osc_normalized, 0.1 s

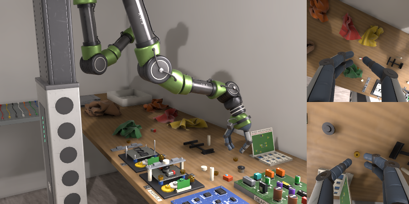R 528 -301 859, -3 8 -100, -36 93 9, 28, tips 0 -23 146, 12 22 146, -12 22 146. L 467 289 1141, 27 5 -96, 29 -96 3, 20, tips 0 20 146, 12 -18 147, -12 -18 147. Base. Camera -327 -1188 1330, 46 86 -22, 88 -47 -2

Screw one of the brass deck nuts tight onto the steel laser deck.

[0.000, 0.000, 0.000, 0.000, 0.000, 0.000, 0.56, 0.000, 0.000, 0.000, 0.000, 0.000, 0.000, 0.000, 0.000, 0.000, 0.000, 0.000, 0.000, 0.000, 0.000, 0.000, 0.68, 0.000, 0.000, 0.000, 0.000, 0.000, 0.000, 0.000, 0.000, 0.000, 0.000, 0.000, 0.000]
